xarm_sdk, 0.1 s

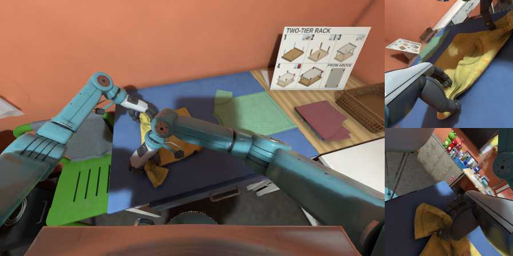R 332 162 807, 0 0 -100, -45 89 0, 48, tips 15 15 124, 21 78 125, 4 78 125. L 556 222 806, 0 0 -100, -5 100 0, 48, tips 15 -15 124, 21 -78 126, 4 -78 126. Base. Head 0 55. Camera 154 0 1316, 57 0 -82, 0 -100 0
right.set_servo_cartesian([332.4, 161.6, 806.9, 179.9, 0.0, -153.2])
right.set_gripper_position(424)
right.move_thumb(14.9, 15.1, 124.2)
right.move_index(20.8, 78.3, 125.3)
right.move_middle(3.9, 77.8, 125.3)
left.set_servo_cartesian([556.3, 222.1, 806.3, -179.9, 0.1, -176.9])
left.set_gripper_position(423)
left.move_thumb(15.1, -15.2, 124.5)
left.move_index(21.2, -78.1, 125.5)
left.move_middle(4.1, -77.7, 125.6)
base.move(0.0, 0.0, 0.0)
head.move(-0.1, 54.9)

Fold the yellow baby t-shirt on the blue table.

right.set_servo_cartesian([331.9, 162.6, 810.9, 179.9, 0.0, -153.2])
right.set_gripper_position(413)
right.move_thumb(14.9, 16.2, 124.2)
right.move_index(20.8, 78.1, 125.3)
right.move_middle(3.9, 77.6, 125.4)
left.set_servo_cartesian([555.8, 223.1, 810.3, -179.9, 0.1, -176.9])
left.set_gripper_position(417)
left.move_thumb(15.2, -14.9, 124.4)
left.move_index(21.3, -77.8, 125.5)
left.move_middle(4.0, -78.0, 125.6)
